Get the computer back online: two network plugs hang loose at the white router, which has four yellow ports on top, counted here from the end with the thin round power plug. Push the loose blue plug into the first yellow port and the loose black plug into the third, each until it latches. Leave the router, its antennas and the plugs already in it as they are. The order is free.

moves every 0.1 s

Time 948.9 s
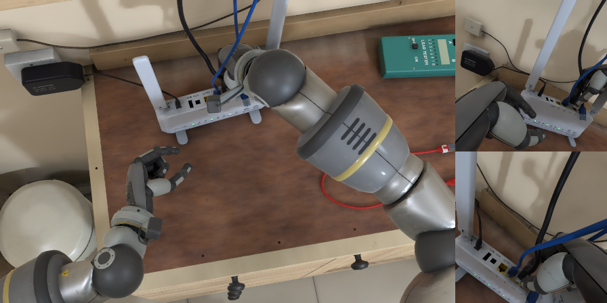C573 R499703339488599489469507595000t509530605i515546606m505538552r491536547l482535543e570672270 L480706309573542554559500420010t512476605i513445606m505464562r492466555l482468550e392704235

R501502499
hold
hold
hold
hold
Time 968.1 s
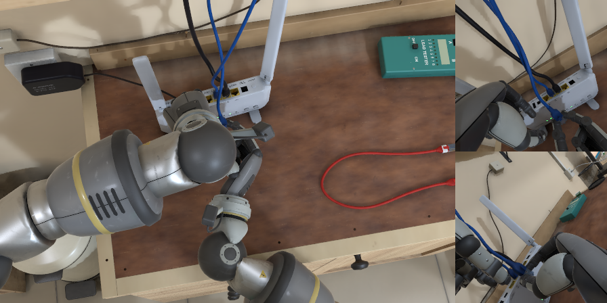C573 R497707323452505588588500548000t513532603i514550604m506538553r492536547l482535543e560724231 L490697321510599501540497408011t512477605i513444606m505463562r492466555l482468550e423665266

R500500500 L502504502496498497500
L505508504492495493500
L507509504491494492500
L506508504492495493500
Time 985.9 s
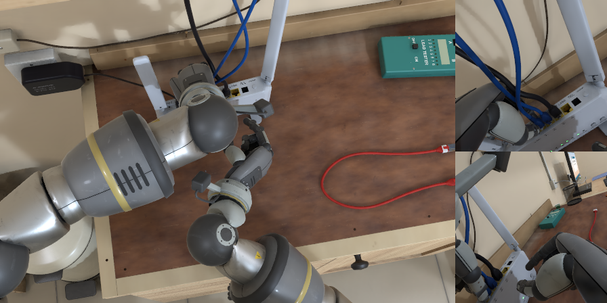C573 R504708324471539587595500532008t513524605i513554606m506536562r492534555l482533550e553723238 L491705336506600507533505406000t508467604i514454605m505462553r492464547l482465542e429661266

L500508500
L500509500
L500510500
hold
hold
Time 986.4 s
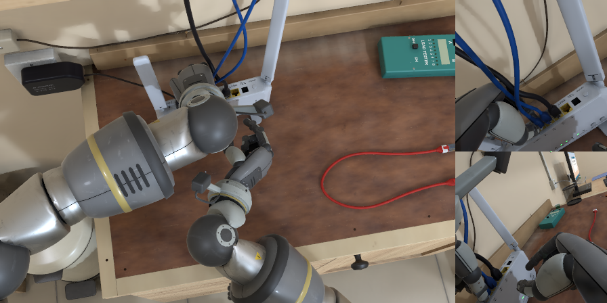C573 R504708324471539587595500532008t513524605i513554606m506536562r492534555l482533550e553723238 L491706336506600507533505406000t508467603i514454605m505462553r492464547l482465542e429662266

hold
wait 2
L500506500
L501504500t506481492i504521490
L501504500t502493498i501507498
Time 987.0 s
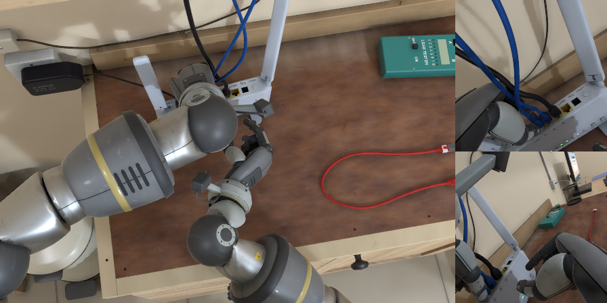C573 R504708324471539587595500532008t513524605i513554606m506536562r492534555l482533550e553723238 L491705336506600507533505406000t508467603i514454605m505462553r492464547l482465542e429662266

Lt500501500i500499500
hold
L500504500t501501500
Li500500499
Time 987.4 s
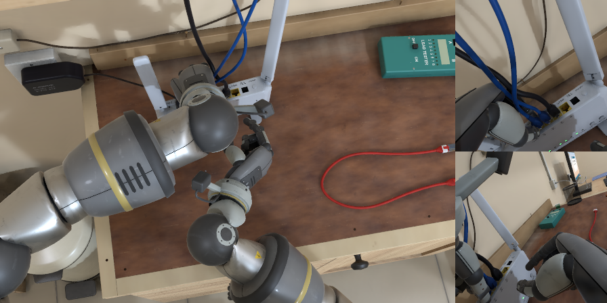C573 R504708324471539587595500532008t513524605i513554606m506536562r492534555l482533550e553723238 L491706336506600507533504406000t507470604i513451606m505462553r492464547l482465542e429662266

Lt502502500i500498500
Lt503506500i499494499m500501502r500501502l500501502
Lt505507500i499494499m500502504
Lt506506501i499496500m500502505r500502505l501502505
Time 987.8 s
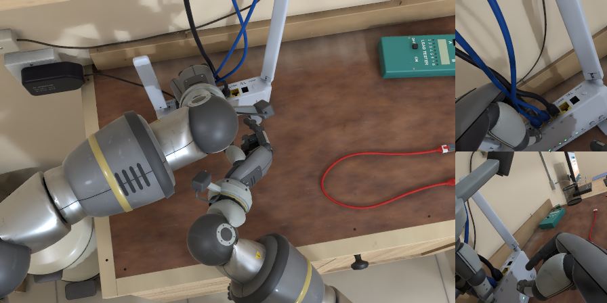C573 R504708324471539587595500532008t513524605i513554606m506536562r492534555l482533550e553723238 L491706336506600507533504406007t510475604i513446605m505463555r492464549l482466544e429662266

L500499500t503502501m500500506r500500504l500501503
L498494500500500501500t501499500i500501500r500500503
R502500500499499499500 L497488499499499502500t500498500m500499503r500500502l500500501
R510497498498495498500t500497500i500504500 L496487496499495503500i500501500m500500502
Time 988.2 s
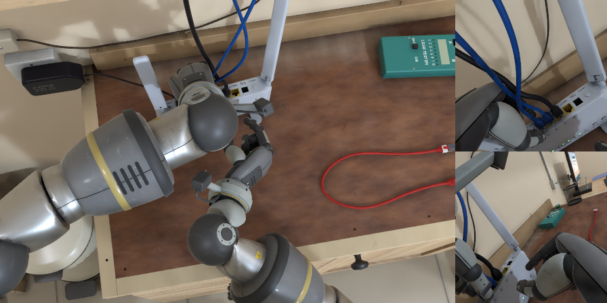C573 R504708324470539587595500532008t513524605i513554606m506536562r492534555l482533550e554723238 L490704336505600506533504406009t513477604i513445605m505464561r492465553l482467547e429661266

R520495496496492498500t500493500i500507500e531490496 L497489493499492503500t500501500m500500502r500500502l501500501
R524494495495490498500t500492500i499508500e538485494 L500492489499492502500t500501500r500500501l500500501
R524493496495489497500 L502495486499494501500l500500501
R523492495495489497500 L503496482500497501500r500501501l500500501e498495500
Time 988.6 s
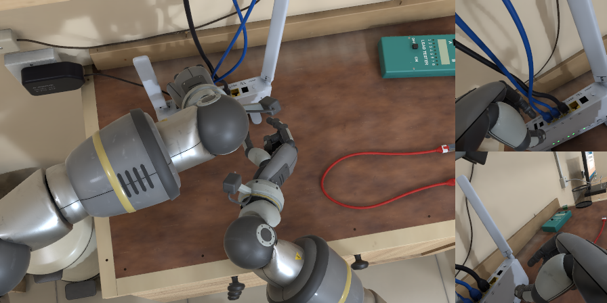C573 R513705322461546580589499545020t512517605i512562606m506536562r492534555l482533550e568717235 L490700331501600505543504410010t513477604i513445605m505464562r492465554l482467548e430658267

R523492495495489497500 L503496479500499500500t500501500i500498500l500500501e492496500
R523493495495489497500 L497495476501500495500t500505500i500494500e479501499
R523493495495489497500 L490494474503500490500t500507500i500492500e466506497
R523492495495489497500 L485493471504500486500t500506500l501500501e457509493
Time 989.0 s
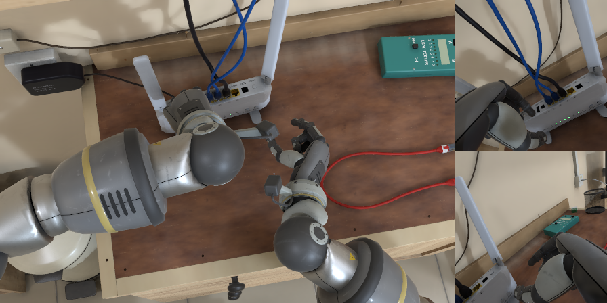C573 R522702320451553569581499559021t512516605i512563606m506536562r492534555l482533550e584707231 L489698321508599508544504410017t513481604i513440605m505464563r492466555l482467549e422659266

R522493496495490497500 L483493469504500484500e454511490
R514496498497494498500 L482493469505500483500e454513487
L483494471505500485500e459513485
R500500500 L489496482503501491500
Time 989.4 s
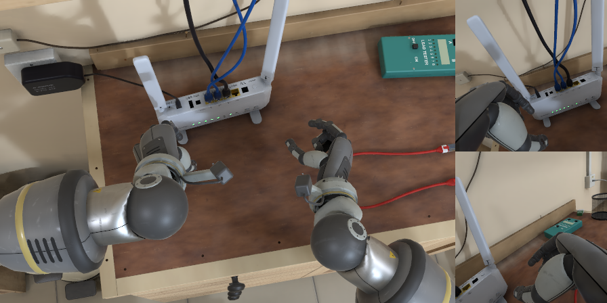C573 R528700318446557561575500566021t512516605i512563606m506536562r492534555l482533550e593698228 L482694309531594516545500410021t512484604i513437605m505464563r492466555l482467550e403664261

hold
L501500500499500499500
hold
hold
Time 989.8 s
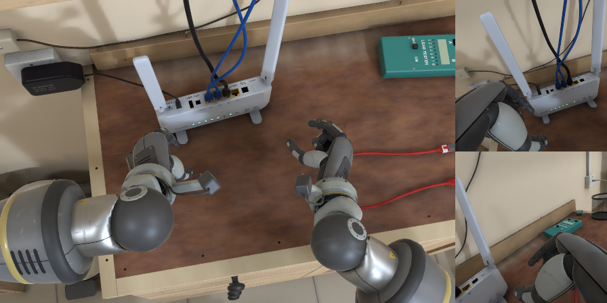C573 R528700318446557562575500566021t512516605i512563606m506536562r492534555l482533550e593698228 L482694307534593516544499410021t512484604i513437605m505464563r492466555l482467550e400665260

L500500500
hold
hold
hold
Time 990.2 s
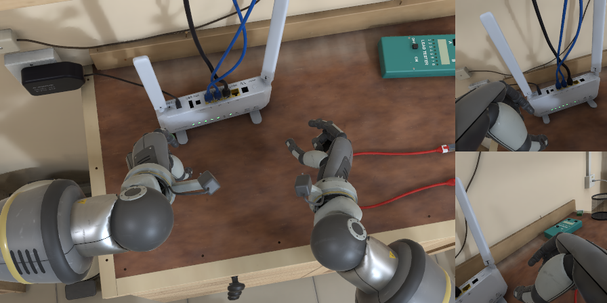C573 R528700318446557562575500566021t512516605i512563606m506536562r492534555l482533550e593698228 L481694307534593516544499410021t512484604i513437605m505464563r492466555l482467550e400664260

hold
hold
hold
hold
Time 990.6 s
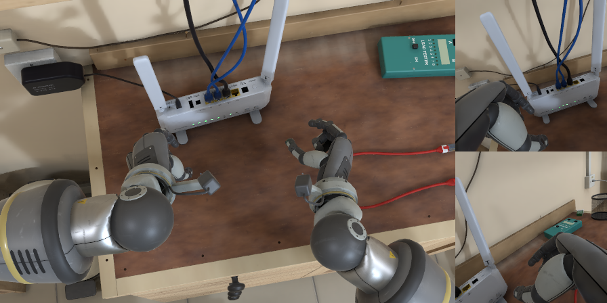C573 R528700318446557562575500566021t512516605i512563606m506536562r492534555l482533550e593698228 L482694307534593516544499410021t512484604i513437605m505464563r492466555l482467550e400664260

done
